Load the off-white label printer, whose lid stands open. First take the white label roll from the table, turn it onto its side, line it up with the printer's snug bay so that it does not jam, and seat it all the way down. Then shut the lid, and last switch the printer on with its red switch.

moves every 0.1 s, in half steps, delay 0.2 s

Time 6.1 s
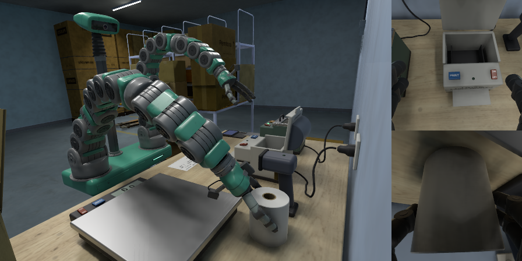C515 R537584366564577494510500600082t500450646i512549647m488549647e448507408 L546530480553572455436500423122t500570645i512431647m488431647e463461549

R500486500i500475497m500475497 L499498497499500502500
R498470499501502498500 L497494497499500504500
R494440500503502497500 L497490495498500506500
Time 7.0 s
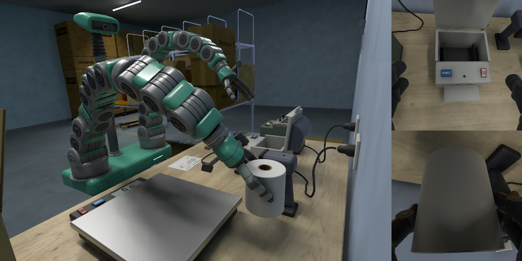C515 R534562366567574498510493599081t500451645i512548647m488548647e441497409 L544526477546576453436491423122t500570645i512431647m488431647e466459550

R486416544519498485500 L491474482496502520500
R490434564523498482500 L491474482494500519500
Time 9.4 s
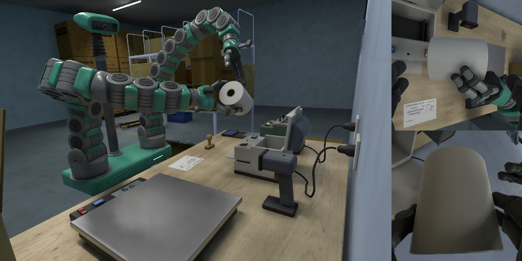C515 R531524447592509538480427566081t500450645i512547646m488547646e406501420 L535504463502581441452449429122t500570645i512431647m488431647e487459545

L505542466t500498501i500502501m500502501
L502544467t500489502i500509502m500509502
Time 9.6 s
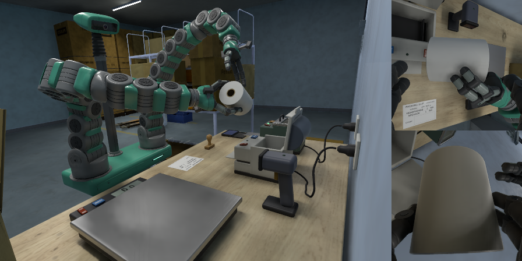C515 R531524447592509538480427566081t500450645i512547646m488547646e406501420 L535505462502581441452449429119t500568645i512433647m488433647e487460544

L499540472t500507498i500496498m500496498
L500530479t500498500i500502500m500502500
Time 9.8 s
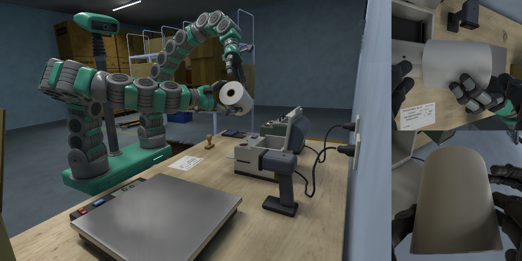C515 R531524447592510538481427566081t500450645i512547646m488547646e406501420 L536510458502581441452449429104t500559647i512439648m488439648e488462541

L501520485t500508498i500494498m500494498
Li500496499m500496499
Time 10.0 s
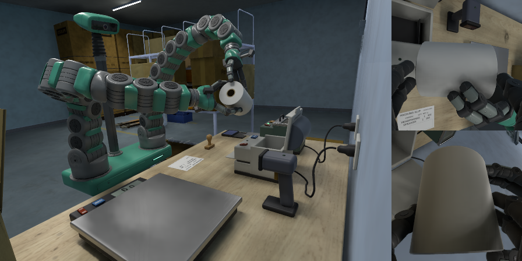C515 R531524447592510538481427566081t500449645i512547646m488547646e406501421 L535515455501581441452449429103t500560647i512440649m488440649e489463539

Lt500505499
hold
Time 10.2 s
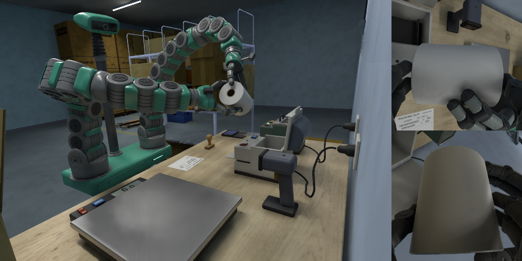C515 R531524447592510538481427566081t500449645i512547646m488547646e406501421 L536517453502581441452449429106t500562647i512438648m488438648e489464538

hold
L501502498t500495500i500502500m500502500
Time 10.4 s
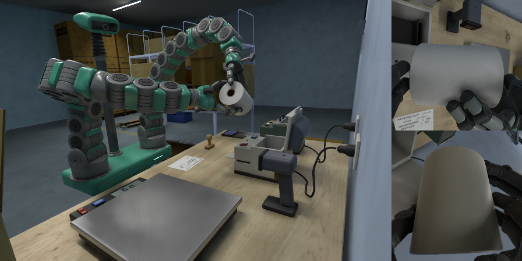C515 R531524447592510538480427566081t500449645i512547646m488547646e406501420 L536517453502581441452449429114t500566646i512435647m488435647e489464538

Lt500494500i500504500m500504500
L501502498
Li500504500m500504500
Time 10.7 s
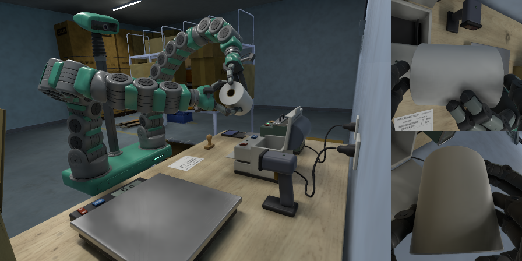C515 R531524447592510538480427566081t500449645i512547646m488547646e406501420 L536517453502581441452449429114t500566646i512435647m488435647e489464538

L500502500t500499500i500504500m500504500
Lt500499500
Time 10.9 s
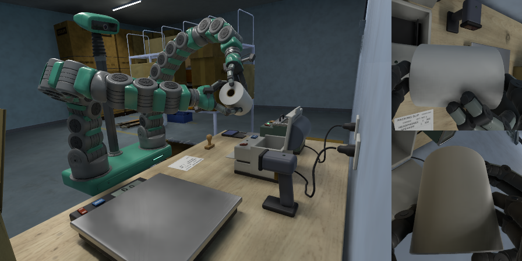C515 R531524447592510538481427566081t500449645i512547646m488547646e406501420 L536518453502581441452449429106t500561646i512438647m488438647e489465538

L500500500t500498500i500504500m500504500
Lt500502500i500504500m500504500
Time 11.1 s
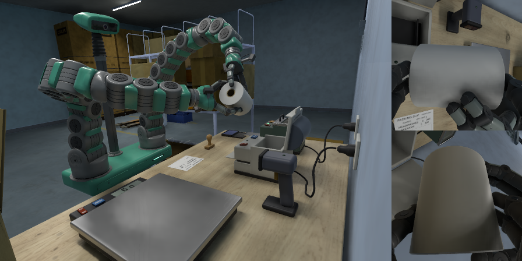C515 R531524447592510538481427566081t500449645i512547646m488547646e406501420 L536518453502581441452449429103t500561646i512441647m488441647e489465538

Lt500501500i500499500m500499500
Lt500488501i500507501m500507501
Lt500476501i500516501m500516501
Lt500469500i500524501m500524501
hold
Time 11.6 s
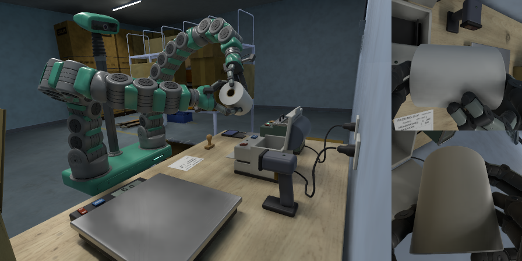C515 R531524447592509538480427566081t500449645i512547646m488547646e406501420 L536518453502581441452449429100t500559646i512442647m488442647e489465538

Lt500470499i500525500m500525500
R500500500t500524498i500482499m500482499
R498500499t500508500i500494500m500494500
R497498497t500499500i500501500m500501500
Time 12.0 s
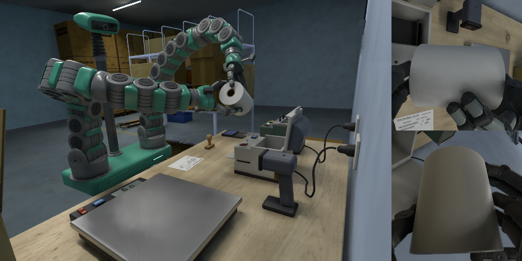C515 R531524447592509538480427566081t500449645i512547646m488547646e406501420 L536518453502581441452449429098t500558646i512443647m488443647e489465538

R497498497t500499500
Rt500499500i500502500m500502500
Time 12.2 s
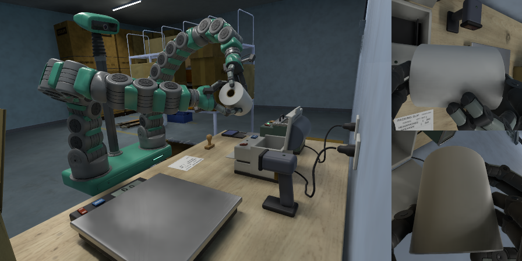C515 R531524447592509538480427566082t500448645i512548646m488548647e406501420 L536518452502581441452449429098t500558646i512443647m488443647e489465538

R496500499t500499500i500503500m500503500
R494500498t500496500i500506500m500506500
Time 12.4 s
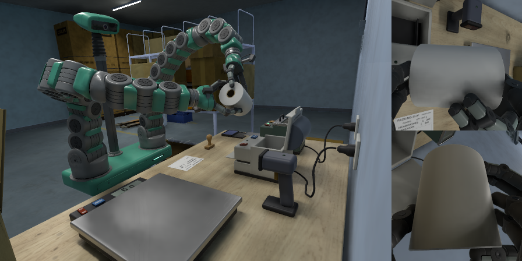C515 R531524447592509538480427566085t500446645i512549646m488549646e406501420 L536518452502581441452449429098t500558646i512443647m488443647e489465538

R485498495t500491500i500511500m500511500
R472498489t500487500i500514500m500515500 L502498501
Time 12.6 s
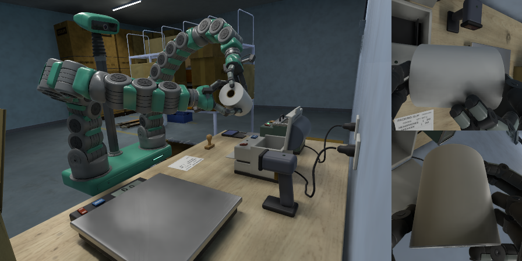C515 R530524446592509538480427566087t500446645i512550647m488550647e405501420 L536518452502581441452449429098t500558646i512443647m488443647e489465538

R449496477497502501500i500512500 L509502499503500499500
R430494469496504505500t500495500i500507500 L520508498508500494500
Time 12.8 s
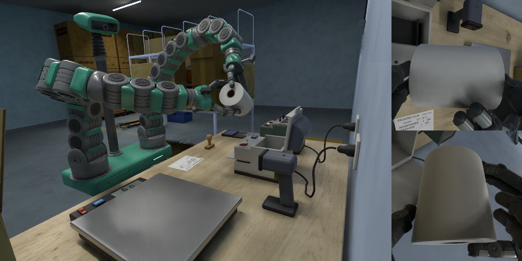C515 R528524446592509538480427566099t500440645i512557647m488557647e404501420 L536518452502581441452449429098t500558646i512443647m488443647e489465537

R425496465491506514500 L539520498515500486500
R431502465484508522500 L556532497523500482500
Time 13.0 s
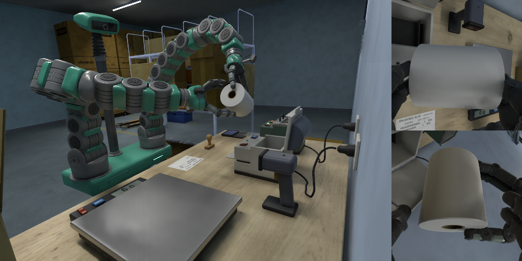C515 R522523443593510536482428567115t500433645i512564647m488565647e398500419 L537519452503582443451451428098t500558646i512443647m488443647e490465537

R445506468481512525500 L563542493528500480500
R455506471481514527500 L568542491528500478500
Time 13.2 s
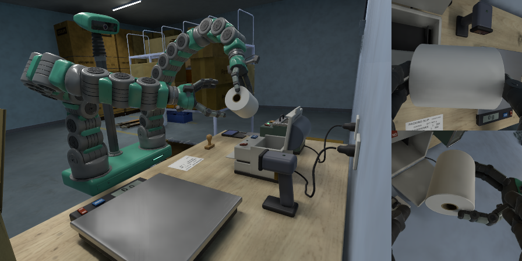C515 R514523440593517533488430570116t500433645i512566647m488566647e390495421 L542522452508586449448460425098t500558646i512443647m488443647e491466533

R462506475483514528500 L568544492528500478500
R467510479483514528500e512418586 L568546491526500477500
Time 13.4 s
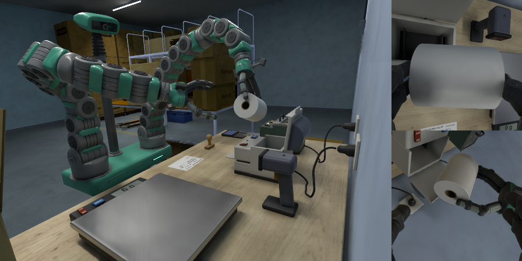C515 R508524436592528527498434575116t500433645i512566647m488566647e386486426 L550527451514590458445472421098t500558646i512443647m488443647e493470525

R469510479481514527500 L560550490521500480500
R469508479481512527500 L547554492518500485500
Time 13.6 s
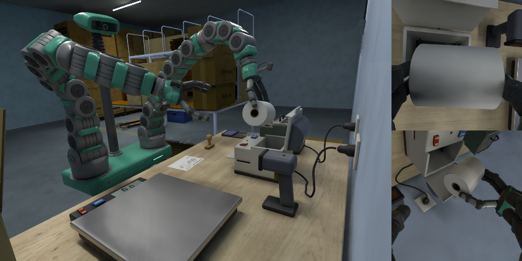C515 R505525434591536521506438578116t500433645i512566647m488566647e385476434 L555531451520592466444482419098t500558646i512443647m488443647e496475518

R468506481483512526500 L529542495509500490500
R469506479483514526500 L514528496
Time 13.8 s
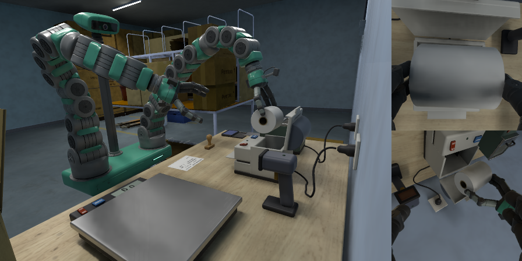C515 R501527431586549512519447583116t500433645i512566647m488566647e387469444 L564538450528593475443496418098t500558646i512443647m488443647e499480512

R474506483484512522500 L504510499501500498500
R479506487486508518500
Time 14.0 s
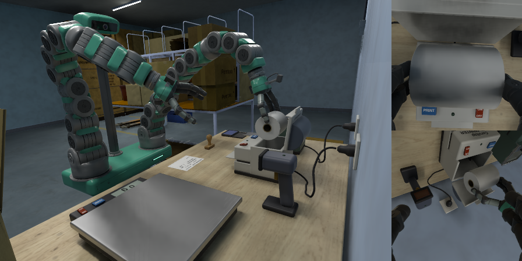C515 R497527428581558504528455585116t500433645i512566647m488566647e389463453 L566543449530593478443499418098t500558646i512443647m488443647e500484508

R485506489489506513500
R490504492495506509500 L500496500
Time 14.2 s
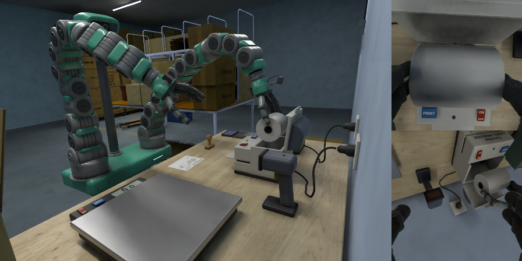C515 R494528426577564497535462586116t500433645i512566647m488566647e392460461 L567544449530593479443500418098t500558646i512443647m488443647e500485508

R495502496498502506500
hold
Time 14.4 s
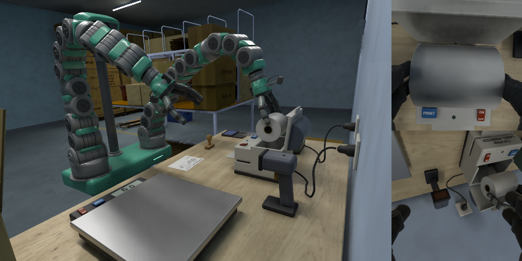C515 R492529425574567493538467586116t500433645i512566647m488566647e394459466 L567544449531593479443500418098t500558646i512443647m488443647e500485508

R500502500500500500500
hold
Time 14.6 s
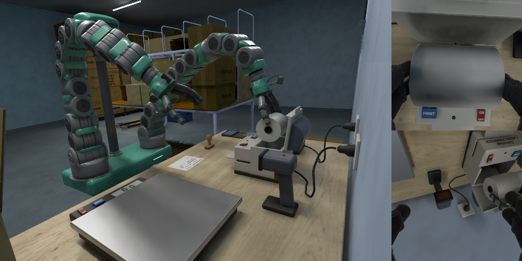C515 R492529425572569492539468586116t500433645i512566647m488566647e395459468 L567544449530593479443500418098t500558646i512443647m488443647e500485508

R499500502
hold
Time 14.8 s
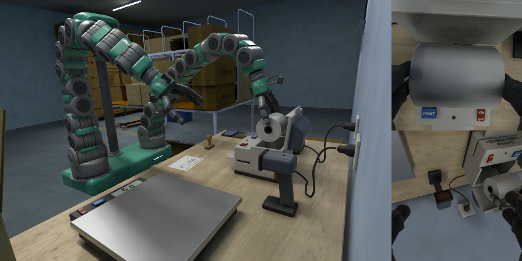C515 R492529425573568492540468586116t500433645i512566647m488566647e396459467 L567544449530593479443500418098t500558646i512443647m488443647e500485508

L499494502
R499498502
hold
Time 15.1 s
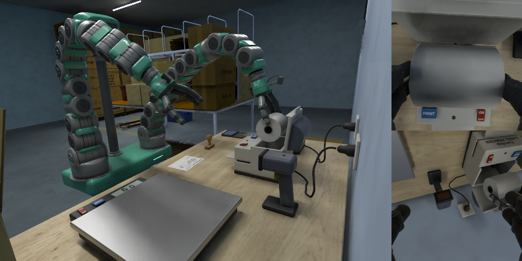C515 R492529425573568492540468586116t500433645i512566647m488566647e395459468 L567544449530593478443500418098t500558646i512443647m488443647e500485508

R500500500 L498496499
hold
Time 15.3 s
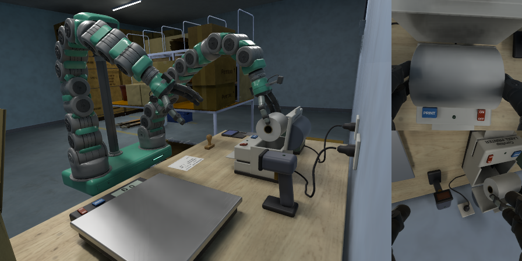C515 R492529425573568492540468586116t500433645i512566647m488566647e395459468 L567544449530593479443500418098t500558646i512443647m488443647e500485508

hold
L500508500
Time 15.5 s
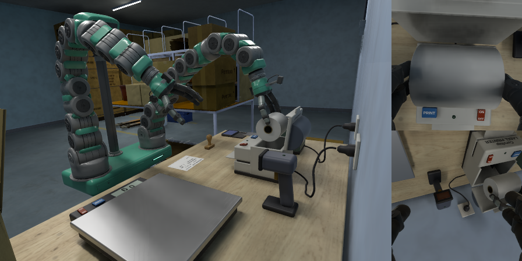C515 R492529425573568492539468586116t500433645i512566647m488566647e395459468 L567544449530593479443500418098t500558646i512443647m488443647e500485508

L500522500501500498500
L499538502
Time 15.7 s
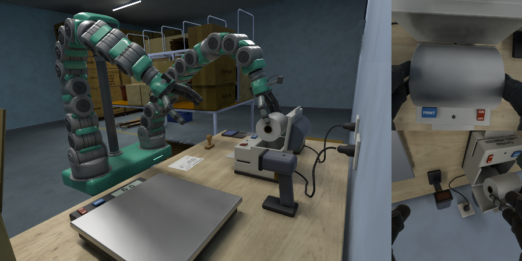C515 R492529425573568492539468586116t500433645i512566647m488566647e395459468 L567544449531593478443500418098t500558646i512443647m488443647e500485508

L499548502
L500552500
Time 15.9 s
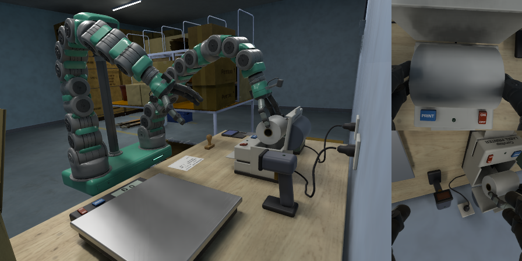C515 R492529425573568492539468586116t500433645i512566647m488566647e395459468 L567546449531593479443500418098t500558646i512443647m488443647e500485508

L498552499
L500546500
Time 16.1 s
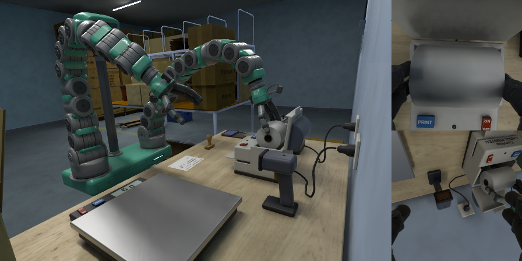C515 R492529425573568492539468586116t500433645i512566647m488566647e395459468 L567554449531593479443501418098t500558646i512443647m488443647e500486508

L497544501
L500536500
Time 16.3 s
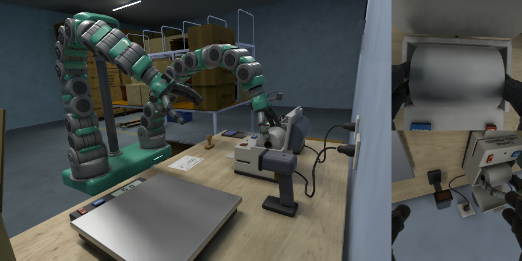C515 R492529425573568492539468586116t500433645i512566647m488566647e395459468 L567560449531593479443501418098t500558646i512443647m488443647e500488507

L499532502
L499534502
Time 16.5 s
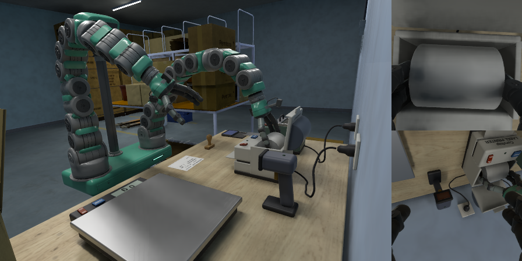C515 R492529425573568492539468586116t500433645i512566647m488566647e395459468 L567565449531593479443501418098t500558646i512443647m488443647e500489507

L498532499
L498524499
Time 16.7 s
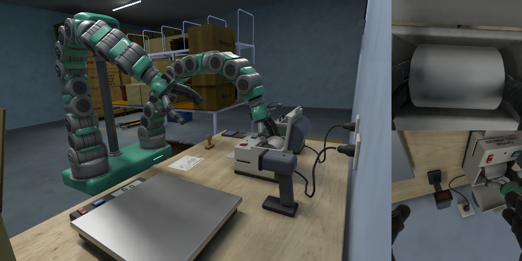C515 R492529425573568492539468586116t500433645i512566647m488566647e395459468 L567569449531593479443501418098t500558646i512443647m488443647e500491507

L499518502
L500512500
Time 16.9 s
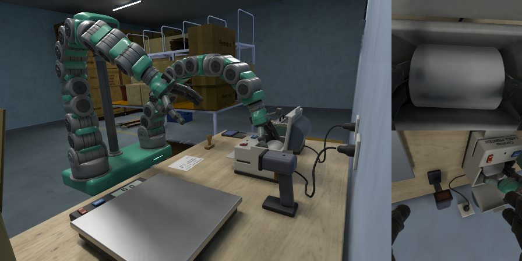C515 R492529425573568492539468586116t500433645i512566647m488566647e395459468 L567573449531593479443501418098t500558646i512443647m488443647e500492506

L500506500
L498504499
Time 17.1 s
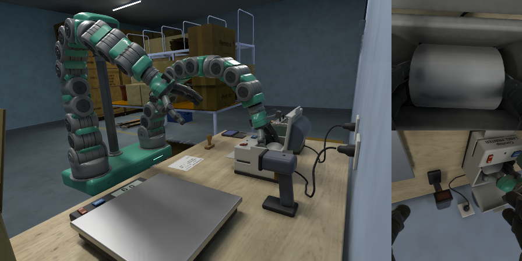C515 R492529425573568492539468586116t500433645i512566647m488566647e395459468 L567575449531593479443501418098t500558646i512443647m488443647e501493506

hold
hold
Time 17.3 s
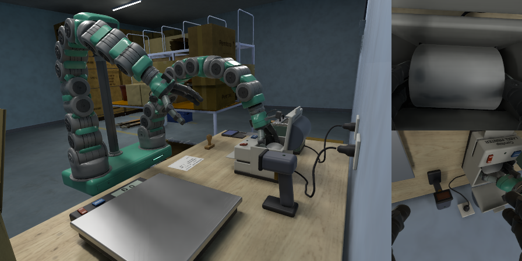C515 R492529425573568492539468586116t500433645i512566647m488566647e395459468 L567575449531593479443500418098t500558646i512443647m488443647e501493506

L498502499t500485501i500513501m500513501
L498500499t500501500i500501500m500501500
Li500499500m500499500
L498498499t500502500i500499500m500499500
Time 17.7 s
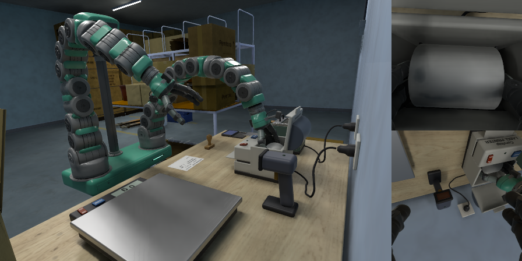C515 R492529425573568492539468586116t500433645i512566647m488566647e395459468 L567575449531593479443500418099t500558646i512442647m488442647e501493506

Lt500502500i500499500m500499500
L499498497
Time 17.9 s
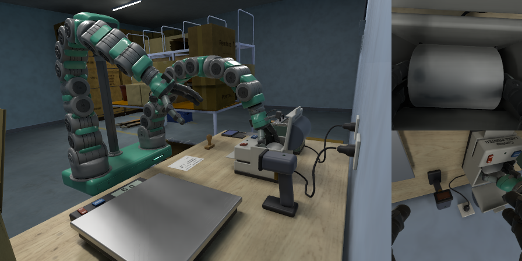C515 R492529425573568492540468586116t500433645i512566647m488566647e395459468 L567575449531593479443500418102t500559646i512440647m488440647e501493506

Li500500501m500500501
Li500501501
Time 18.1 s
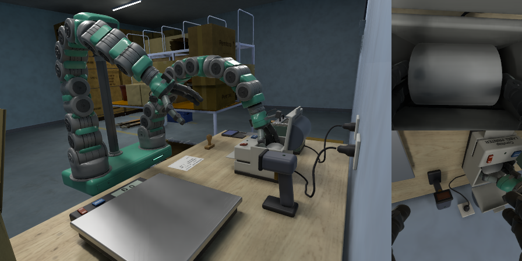C515 R492529425573568492540468586116t500433645i512566647m488566647e395459468 L567574449531593479443500418104t500560646i512439646m488439647e501493506

Li500502501
Lm500502501
L500500500i500503501
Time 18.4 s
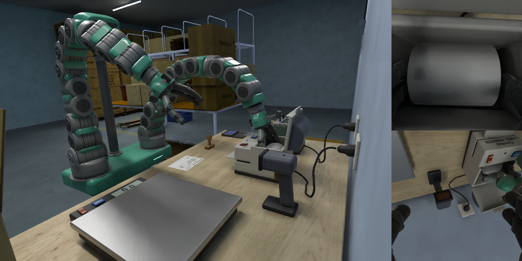C515 R492529425573568492539468586116t500433645i512566647m488566647e395459468 L567574449531593479443501418106t500561646i512438647m488438647e501493506

Lm500502500
L500502500m500502500
L500504500
Li500502500
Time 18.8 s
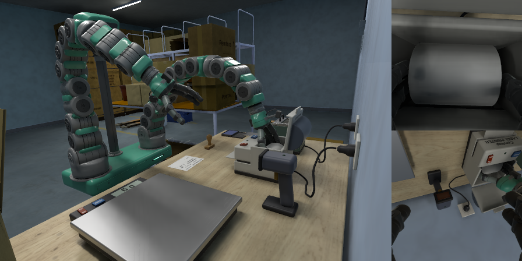C515 R492529425573568492539468586116t500433645i512566647m488566647e395459468 L567574449531593479443501418105t500561646i512439647m488439648e501493506

hold
hold
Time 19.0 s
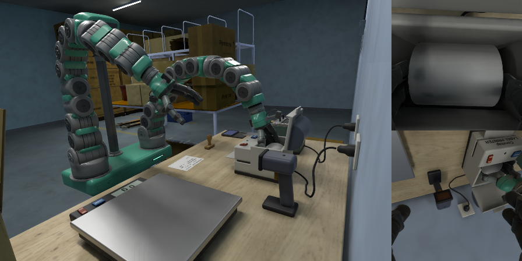C515 R492529425573568492539468586116t500433645i512566647m488566647e395459468 L567575449531593479443501418105t500561646i512439648m488440647e501493506

L500486500m500500499
L497468501m500499500
L497450501
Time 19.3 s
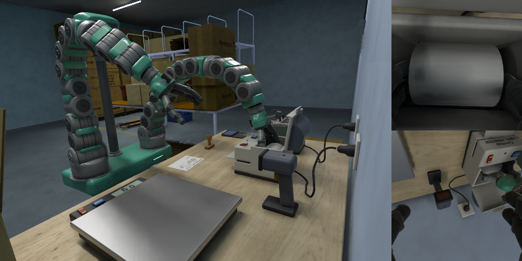C515 R492529425573568492539468586116t500433645i512566647m488566647e395459468 L567575449531593479443501418104t500561646i512440647m488440647e501493506

L497438503500502500500
L497432503506516494500t500501500m500501500
